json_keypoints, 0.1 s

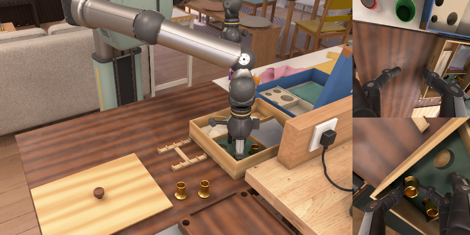R 700 -57 850, 7 1 -100, -69 72 -4, 19, tips 0 -19 144, 23 79 145, 0 18 146, -23 77 145. L 396 229 979, 17 -11 -98, 98 -9 18, 40, tips 0 30 145, 23 -102 129, 0 -28 147, -23 -103 129. Base. Camera 1165 -716 1505, -63 54 -55, 65 76 0
{"right": {"points": [691.5, -58.2, 969.4, 713.2, -71.4, 850.5, 686.3, -43.1, 848.9], "thumb": [0.0, -18.6, 144.4], "index": [23.0, 78.8, 145.1], "middle": [0.0, 18.1, 146.0], "ring": [-23.0, 77.5, 145.1]}, "left": {"points": [375.4, 242.7, 1096.4, 424.9, 226.8, 984.2, 366.4, 232.0, 973.6], "thumb": [0.0, 29.6, 145.1], "index": [23.0, -102.3, 129.0], "middle": [0.0, -27.8, 146.5], "ring": [-23.0, -103.1, 128.6]}, "base": [0.0, 0.0, 0.000]}

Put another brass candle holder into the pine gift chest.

{"right": {"points": [691.5, -58.2, 969.6, 708.0, -65.9, 850.4, 691.4, -48.4, 849.4], "thumb": [0.0, -16.1, 143.9], "index": [23.0, 78.7, 145.1], "middle": [0.0, 13.6, 145.0], "ring": [-23.0, 77.6, 145.0]}, "left": {"points": [375.4, 242.7, 1096.4, 425.3, 226.9, 984.2, 366.1, 232.2, 973.4], "thumb": [0.0, 29.6, 145.3], "index": [23.0, -102.3, 129.5], "middle": [0.0, -28.1, 146.4], "ring": [-23.0, -103.6, 128.9]}, "base": [0.0, 0.1, 0.001]}
